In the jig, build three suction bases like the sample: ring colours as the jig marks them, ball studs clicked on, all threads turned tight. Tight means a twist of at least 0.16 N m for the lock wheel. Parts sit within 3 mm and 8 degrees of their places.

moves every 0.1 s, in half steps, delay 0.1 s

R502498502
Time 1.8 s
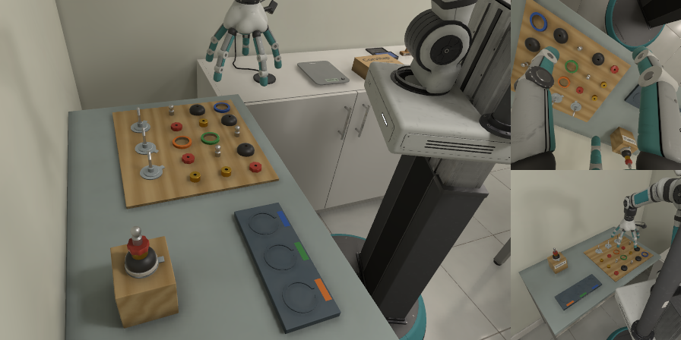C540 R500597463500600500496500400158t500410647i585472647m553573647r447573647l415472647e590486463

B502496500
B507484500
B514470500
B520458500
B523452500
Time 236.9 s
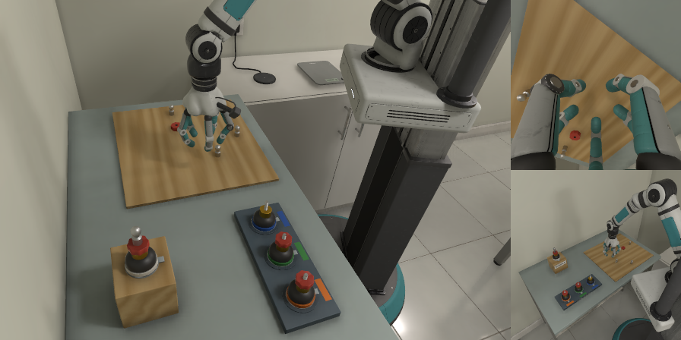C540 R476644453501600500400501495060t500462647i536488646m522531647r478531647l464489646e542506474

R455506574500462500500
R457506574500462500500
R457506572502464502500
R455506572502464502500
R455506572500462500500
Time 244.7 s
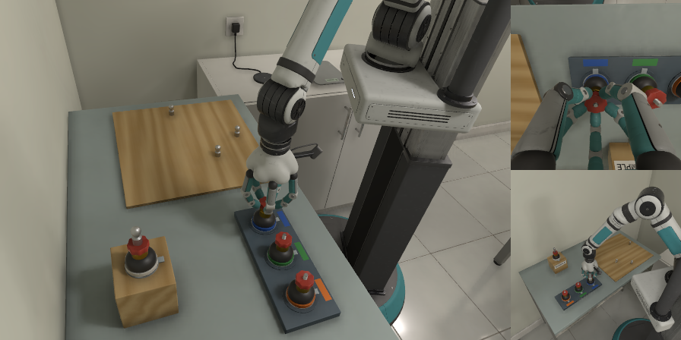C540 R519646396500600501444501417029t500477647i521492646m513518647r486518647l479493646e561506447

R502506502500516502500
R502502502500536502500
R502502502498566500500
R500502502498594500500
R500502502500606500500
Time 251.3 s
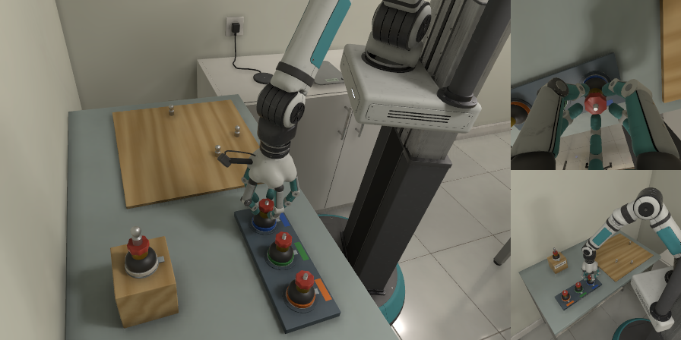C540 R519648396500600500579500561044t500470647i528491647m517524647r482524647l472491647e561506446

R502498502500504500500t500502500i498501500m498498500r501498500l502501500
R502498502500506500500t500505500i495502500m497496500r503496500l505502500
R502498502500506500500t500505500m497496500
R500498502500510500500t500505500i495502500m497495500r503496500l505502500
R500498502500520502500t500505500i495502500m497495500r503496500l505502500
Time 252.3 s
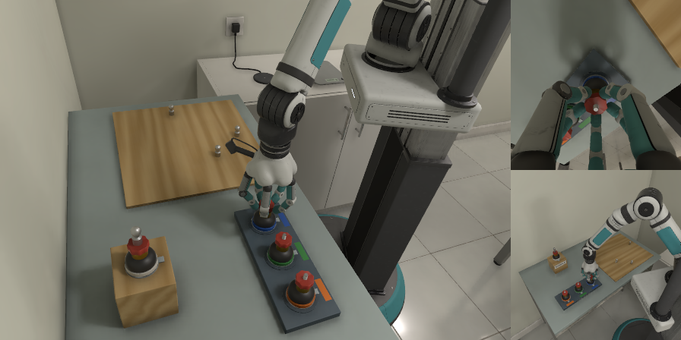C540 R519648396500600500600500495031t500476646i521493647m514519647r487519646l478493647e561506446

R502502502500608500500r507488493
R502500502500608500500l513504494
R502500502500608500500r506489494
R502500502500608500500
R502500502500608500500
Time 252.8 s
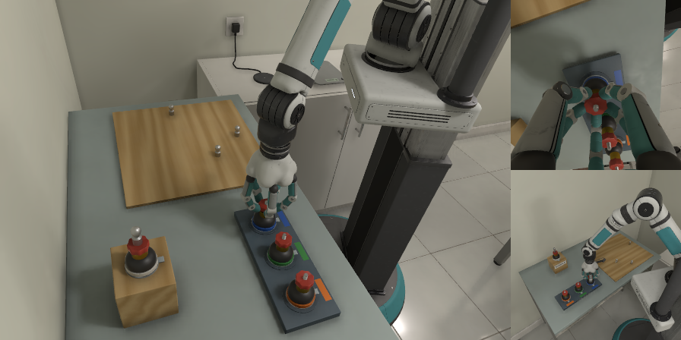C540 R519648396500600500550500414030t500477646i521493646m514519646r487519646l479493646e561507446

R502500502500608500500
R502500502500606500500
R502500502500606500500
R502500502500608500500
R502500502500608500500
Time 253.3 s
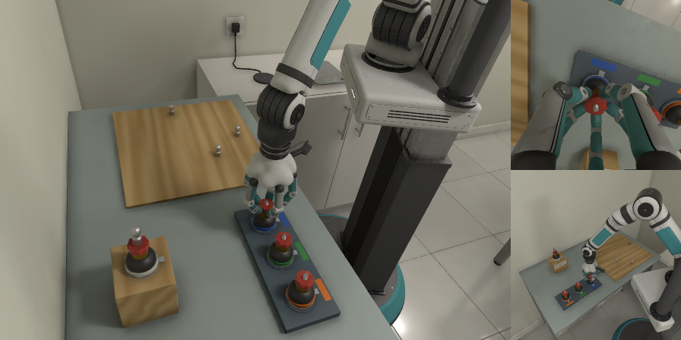C540 R519648396500600501455501411030t500477646i521493646m514519646r487519646l479493646e560507446

R502500502500608500500
R502500502500608502500
R502500502500608502500
R502500502498606500500
R502500502498606500500
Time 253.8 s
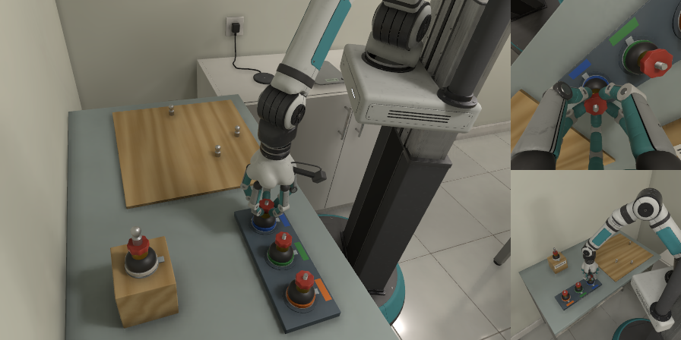C540 R519648396500600500401500489030t500477646i521493646m513519646r487519646l479493646e560507446

R502500502500608500500
R502500502500608500500
R502500502500608500500
R502500502500608500500i487506493m492487493r505488494l513503493
R502500502500608500500
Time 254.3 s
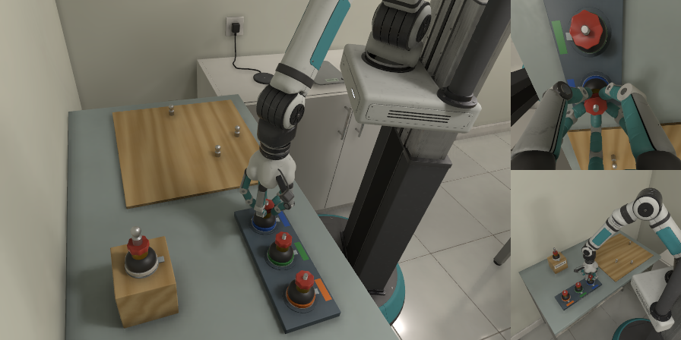C540 R519648396500600500437500578030t500477646i521493646m513519646r487519646l479493646e560507446

R502500504500608500500
R502500502500606500500
R502500502500606500500
R502500502500594500500
R502500502500576500500
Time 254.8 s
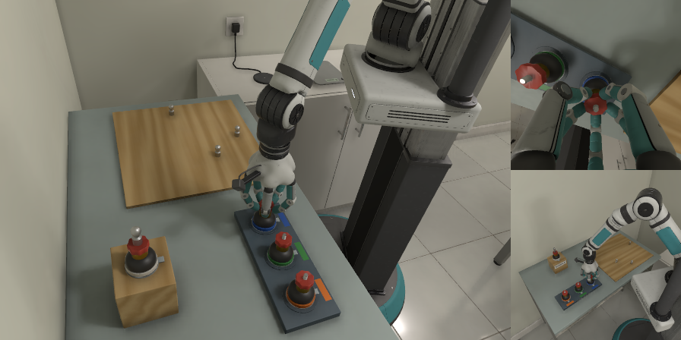C540 R519648396501600500527500596030t500477646i521493646m513519646r487518646l479493646e560507446

R502500502500548500500
R502500502500520500500
hold
hold
R502500502500496502500t500506497i491503495m495492496r504492496l508503496
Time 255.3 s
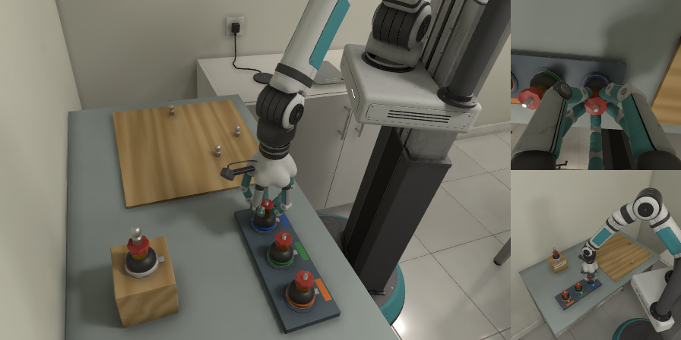C540 R519648396501600500547500588030t500477646i521493646m513519646r487518646l479493646e560507446

R502500502500494500500t500501499i498501499m499498499r501498499l502501499
R502500502500494500500t500499500i501500500m501500500r500501500l499500500
R502500502500494500500m501500500
R502500502500492500500t500499500i501500500m501500500r500501500
R502500502500488500500t500499500m501501500r499501500l499500500
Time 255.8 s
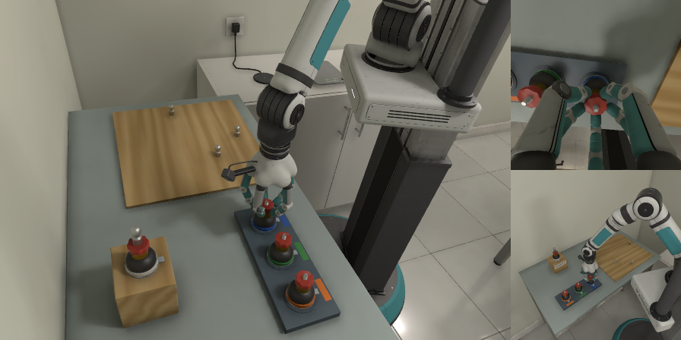C540 R519648396500600500543500590033t500475646i523493647m514520647r486520646l477492646e560507446

R502500502500468500500t500496500i503499500m502503500r498503500l496499500
R502498502500442500500t500496500i504498500m503504500r497503500l495499500
R502498502500420500500t500497500m502503500r498502500
R502498502498404500500i503498500
R502498502498398500500i502499500r499501500
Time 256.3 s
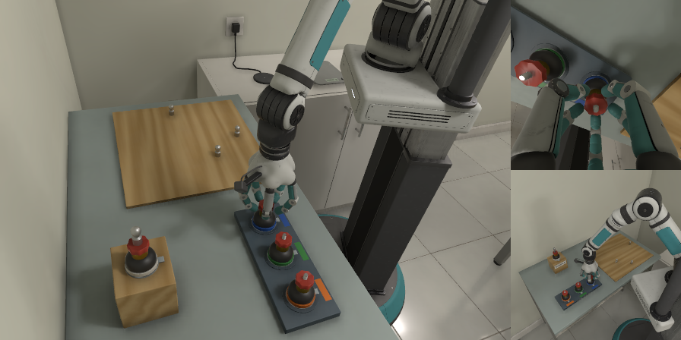C540 R519649396500600500487500599041t500471646i527491647m517524647r483522646l473491646e560507446

R502496502500396500500
R502496502500396500500
R502498502500396500500r500501500
R500498502500396500500
R500498502500394500500
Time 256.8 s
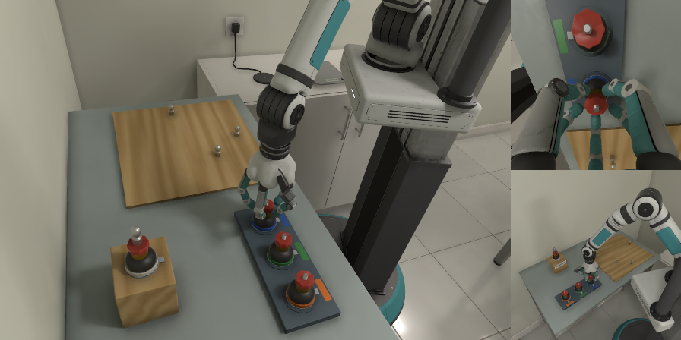C540 R519648396500600500411500546042t500471646i528491647m517524647r483524646l472491646e560507446

R502498502500396500500
R502498502500396500500
R502498502500396500500
R502498502500396500500
R502496502500396500500
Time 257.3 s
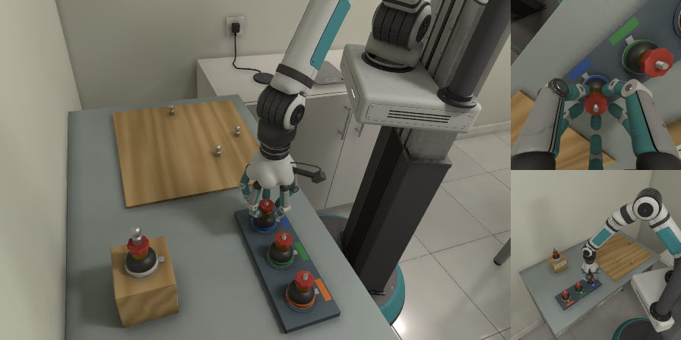C540 R519648396500600501412500453042t500471646i528491647m517524647r483524646l472491646e560507446

R502496502500396500500
R502498502500396500500
R502498502500396500500
R502498502500396500500
R502498502500396500500
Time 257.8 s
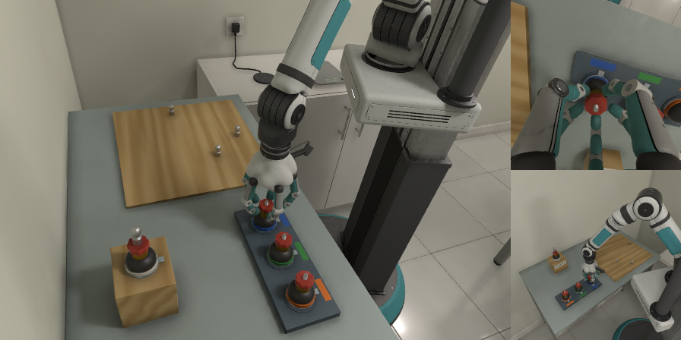C540 R519648396500600500489500401042t500471646i528491647m517524647r483524646l472491646e561507446

R502498502500396500500
R502498502500396500500
R502496502500396500500
R502496502500396500500
R502498502500396500500
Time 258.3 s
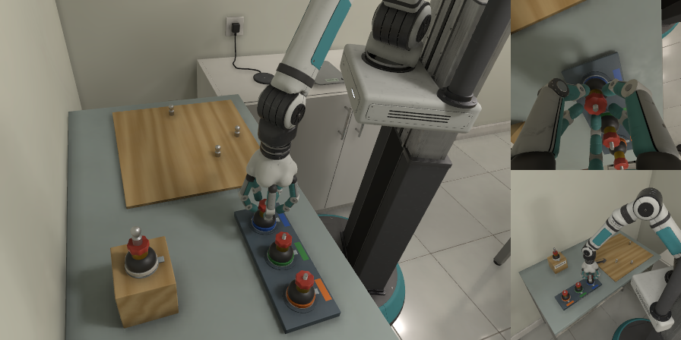C540 R519648396500600500576500435042t500471646i528491647m517524647r483524646l472491646e561506446

R500498502500396500500
R500498502500394500500
R502498502500394500500
R502498502500396500500
R502498502498412500500
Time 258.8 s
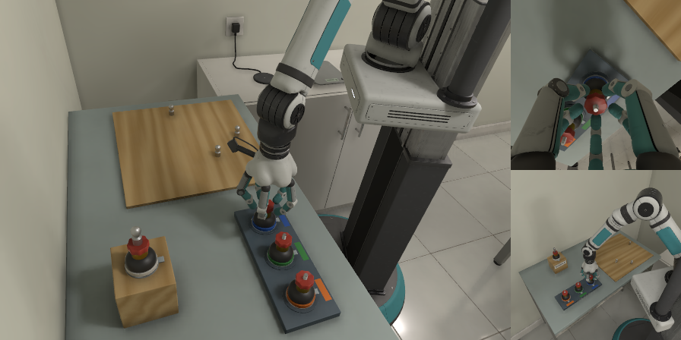C540 R519648396500600500597500526042t500471646i528491647m517524647r483524646l472491646e561507446

R502498502498432500500
R502496502500454500500
R502496502500472500500
R502498502500486500500
hold
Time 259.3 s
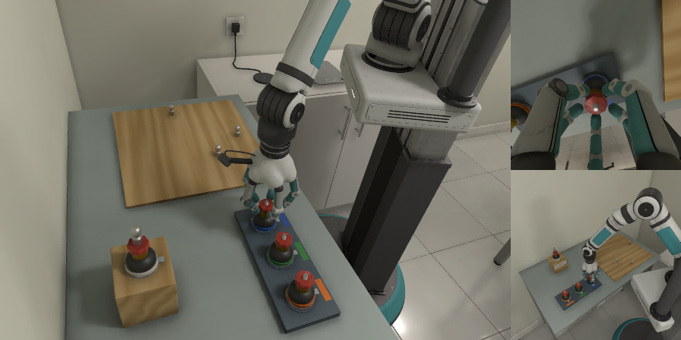C540 R519648396500600500579500561042t500471646i528491647m517524647r483524646l472491646e561506446

hold
R502498502500504500500m499499500
R502498502500506500500t500504500i496501500m497496500r502497500l504501500
R502498502500506500500m497495500r502496500
R502498502500510500500t500505500i495502500m497495499r502496500l505501500
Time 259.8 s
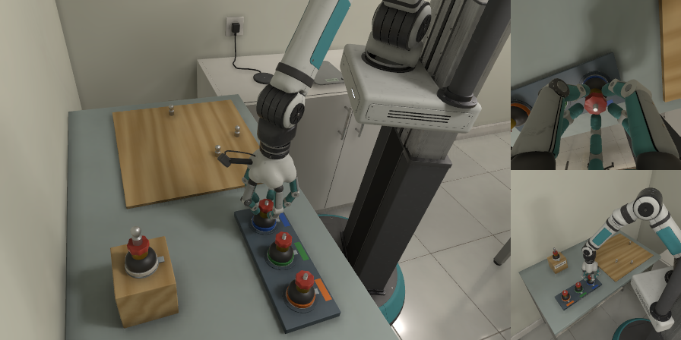C540 R519648396500600500581500559037t500474646i526491647m515521647r484522646l474492647e560507446

R502498502500520500500t500505500i495502500m497495499r503496500l505501500
R502498502500536500500t500504500i495502500m497495500r503496500l505502500
R502500502500566502500t500499500i499500500m499500500l500500499
R502500502500592502500t500501499i498501499m498499499r500500499l502500499
R502502502500604500500t500505498i493502497m495494496r503496497l507501497
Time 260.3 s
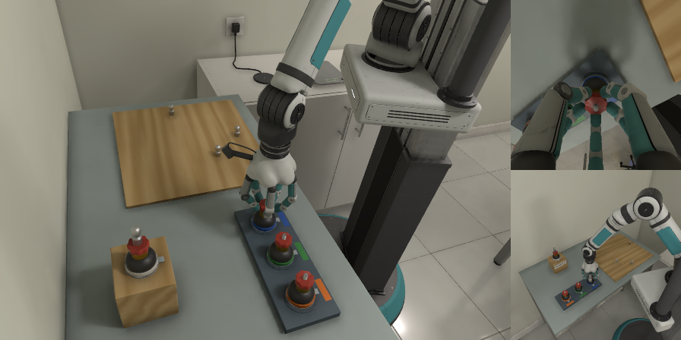C540 R519648396500600500599500515032t500476647i523492647m514519647r486519647l476493647e561506446

R500502502500608500500t500510496i488504494m492490494r506492495l513503495
R502502502500608500500t500511495i485505493m490488493r508489494l516504493
R502500502500606500500i486505493
R502500502500606500500
R502500502500608500500m490488493
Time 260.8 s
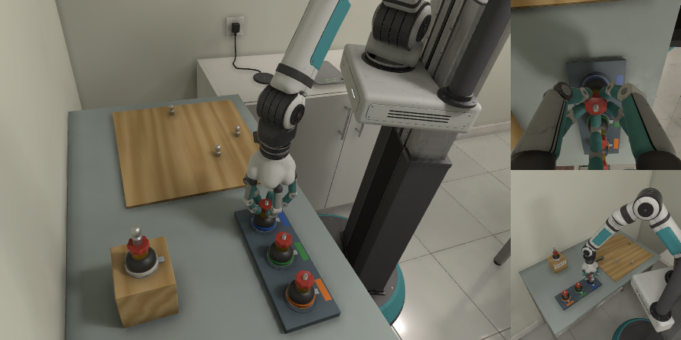C540 R519648396500600500567500426029t500478646i521493646m514518647r487518646l478493646e560507446

R502500502500608500500
R502500502500608500500
R502500502500608500500
R502500502500608500500
R502500502500608500500
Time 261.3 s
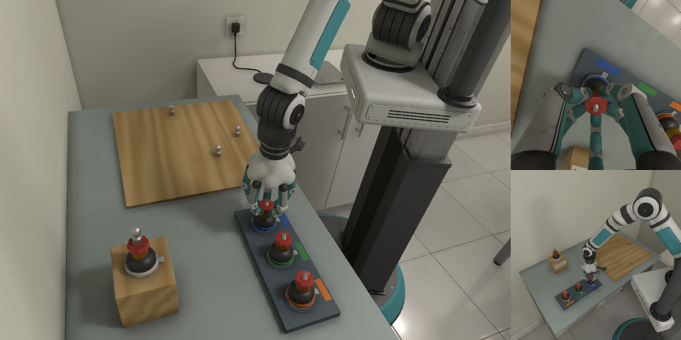C540 R519648396500600500473500404029t500478646i521493646m514518647r487518646l478493646e560507446

R502500502500606500500
R502500502500606500500
R502500502500608500500
R502500502500608500500
R502500502500608500500
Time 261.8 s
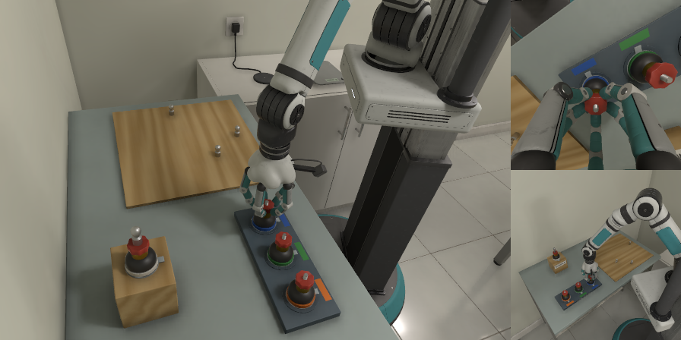C540 R519648396500600500405500470029t500478646i521493646m514518647r487518646l478493646e560507446

R502500502500608500500
R502500502500608500500
R502500502500606500500
R502500502500606500500
R502500502500608500500
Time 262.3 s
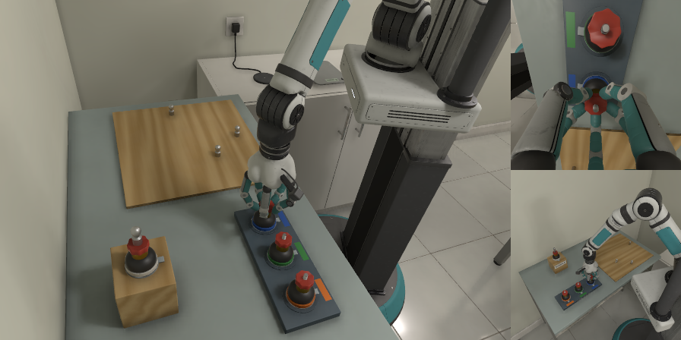C540 R519648396500600500423500563029t500478646i521493646m514518647r487518646l478493646e560507446

R502500502500608500500
R502500502500608500500
R502500502500608500500
R502500502500606500500
R502500502500594500500
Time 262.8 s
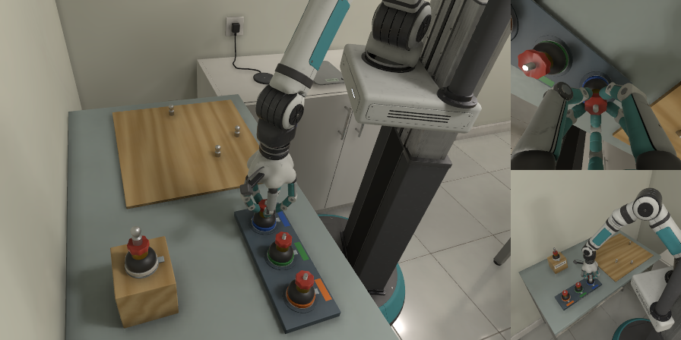C540 R519649396501600500511500599029t500478646i521493646m514518647r487518646l478493646e560507446

R502500502500576500500i486504493m489489492l515503493
R502500502500548500500
R502500502500520502500
hold
hold
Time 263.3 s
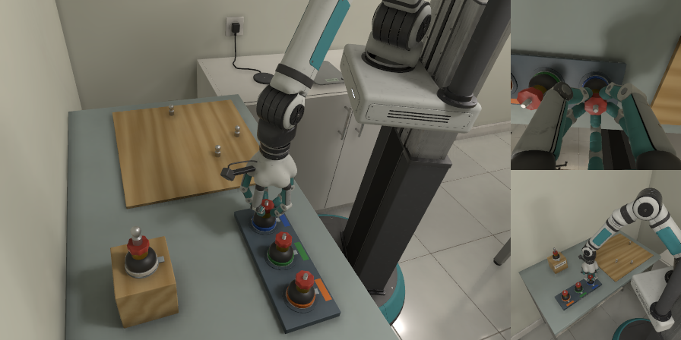C540 R519649396500600500548500588029t500478646i521493646m513518646r487518646l478493646e560507446

R502500502500496500500t500509496i488503494m491490494r507491495l513503494
R502500500500494500500t500504499i494501498m496495498r503496498l506501498
R502500500500494500500t500499500i500499500m501500500r500501500l500501500
R502500502500494500500l499500500
R502500502500492500500i501500500m500500499r500501500
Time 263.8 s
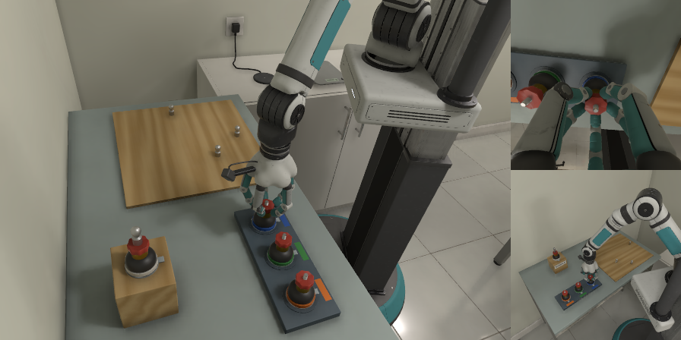C540 R519648396500600500545500589032t500476647i523493647m514519647r486519646l476493647e560507446

R502500502500488500500t500499500m500501500r500501500l499500500
R502500502500468500500t500498500i502499500m501502500r499502500l498499500
R502500502500442500500t500495500i505497500m503505500r497504500l495498500
R502498502500418500500t500495500i505497499m503504500r497504500l496498500
R502498502500404500500
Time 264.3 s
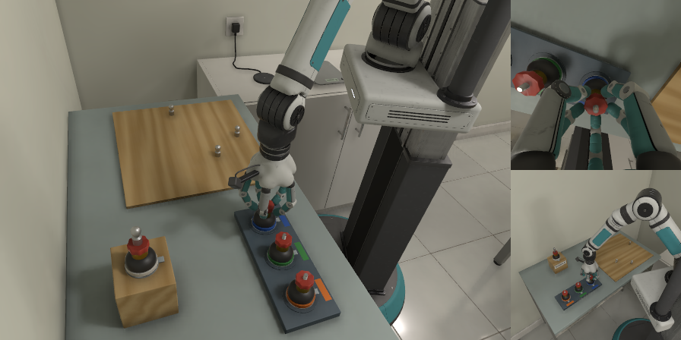C540 R519649396500600500506500600040t500472647i527491647m516523647r484522646l473491647e560507446

R502498502498398500500i502500500
R502498502498396500500
R500496502500396500500
R500496502500396500500i499500500
R502498500500394500500
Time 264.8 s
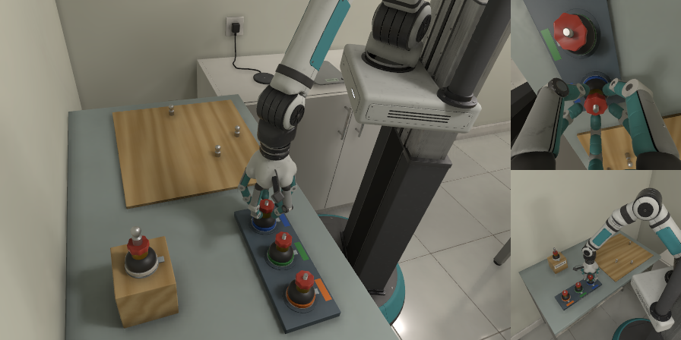C540 R519649396500600500422500562043t500470647i529491647m517524647r482524646l472491647e560507446

R502498502500394500500
R502498502500396500500
R502498502500396500500
R502498502500396500500
R502498502500396500500
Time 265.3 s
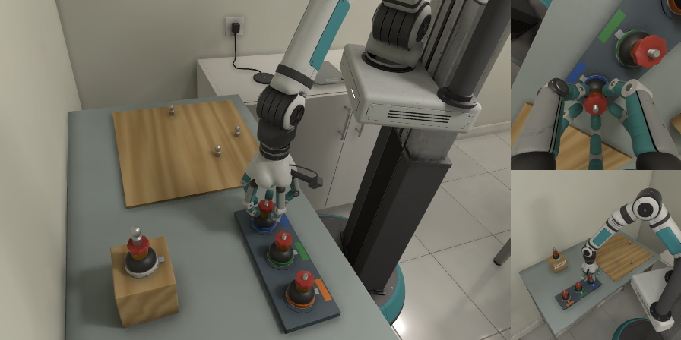C540 R519649396500600500405500470043t500470647i528491647m517524647r482524646l472491647e560507446

R502498502500396500500
R502498502500396500500
R502496502500396500500
R502496502500394500500
R502498502500394500500
